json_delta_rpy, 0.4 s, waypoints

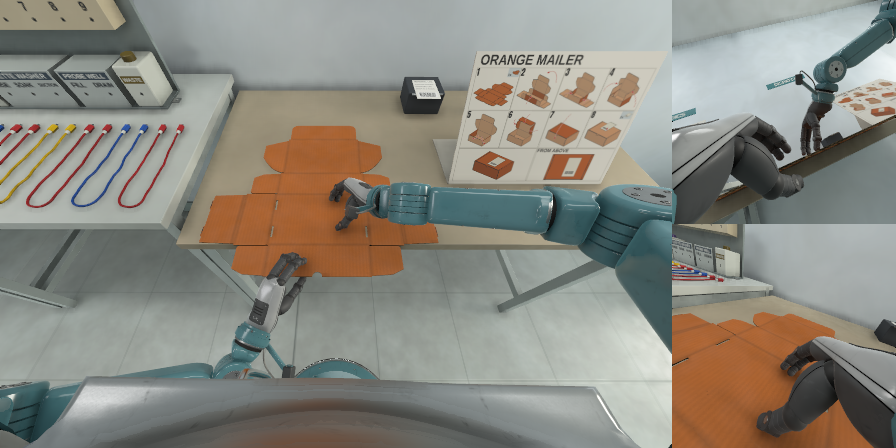R 509 5 20, -2 48 -88, 99 16 7, 70, tips 15 4 124, 21 90 126, 4 89 125. L 358 82 4, 77 -46 -44, -50 -1 -86, 35, tips 15 -22 124, 21 -72 125, 4 -72 125. Base. Head 1 57. Camera 157 1 501, 55 1 -84, 2 -100 0

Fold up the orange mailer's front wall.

{"right": {"position": {"x": -0.3, "y": -0.5, "z": -2.3}, "rotation": {"roll": -0.2, "pitch": 0.2, "yaw": -0.1}, "thumb": {"thumb_x": -0.9, "thumb_y": 0.2, "thumb_z": -0.2}, "index": {"index_x": 0.0, "index_y": 0.1, "index_z": -0.5}, "middle": {"middle_x": 0.2, "middle_y": 0.6, "middle_z": 0.3}}, "left": {"position": {"x": 11.7, "y": 0.4, "z": 1.3}, "rotation": {"roll": 0.1, "pitch": 0.2, "yaw": 0.0}, "thumb": {"thumb_x": 0.0, "thumb_y": -0.1, "thumb_z": -0.1}, "index": {"index_x": 0.0, "index_y": -0.1, "index_z": 0.0}, "middle": {"middle_x": 0.0, "middle_y": -0.1, "middle_z": 0.1}}}
